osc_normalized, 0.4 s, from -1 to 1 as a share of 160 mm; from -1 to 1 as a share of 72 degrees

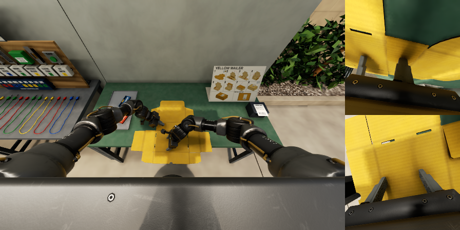R 410 31 18, 0 38 -93, 100 -2 -1, 78. L 561 76 25, -1 -61 -79, 100 -2 0, 0. Base. Head 0 56. Camera 119 -1 811, 56 0 -83, 0 -100 0

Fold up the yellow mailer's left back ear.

[0.000, 0.000, 0.000, 0.000, 0.000, 0.000, -0.42, -0.002, 0.196, 0.277, 0.000, 0.000, 0.000, 1.00, 0.000, 0.000, 0.000, 0.000, 0.000]
